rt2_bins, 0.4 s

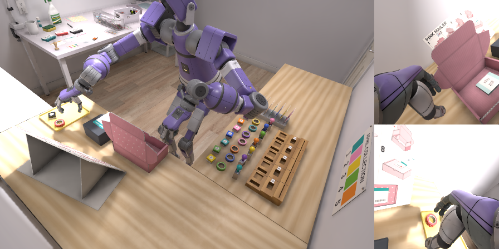R 625 -237 112, 9 -9 -99, 78 -61 13, 60, tips 15 9 124, 24 84 125, 7 85 125, -10 40 66. L 474 281 195, 5 -1 -100, -100 8 -5, 31, tips 15 -24 124, 24 -70 125, 7 -70 125, -10 -40 66. Base. Camera 933 670 838, -60 -41 -69, -63 77 9

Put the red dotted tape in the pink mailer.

0 154 86 123 127 123 106 94 128 128 128 128 128 128 128 128 128 128 128 128 128 128 128 128 128 128 171 128 128 128 128 128 128 128 128 128 128 128 128 128 128 128
